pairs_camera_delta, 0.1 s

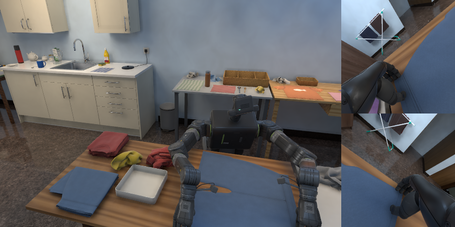R 71 483 922, 2 91 42, -28 41 -87, 42, tips 15 18 124, 21 75 125, 4 75 125, -12 76 122, -27 78 110. L 521 477 912, 2 91 42, 29 -41 86, 41, tips 15 -19 124, 21 -75 125, 4 -75 125, -12 -76 122, -27 -78 110. Base. Camera 843, -2 -91 -42

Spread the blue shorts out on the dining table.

R: position x=+0 y=+2 z=+1 rotation rx=+0.1 ry=+0.0 rz=+0.0 grip=-15 thumb thumb_x=+1 thumb_y=+15 thumb_z=-2 index index_x=-1 index_y=-8 index_z=-1 middle middle_x=+0 middle_y=-4 middle_z=+0 ring ring_x=+0 ring_y=-5 ring_z=+0 little little_x=+0 little_y=-6 little_z=+0 | L: position x=+0 y=+3 z=+1 grip=-16 thumb thumb_x=+1 thumb_y=-15 thumb_z=-3 index index_x=+0 index_y=+8 index_z=-2 middle middle_x=+0 middle_y=+4 middle_z=-1 ring ring_x=+0 ring_y=+5 ring_z=+0 little little_x=+0 little_y=+6 little_z=+0 | base forward=+0 left=+0 turn_left=+0.0
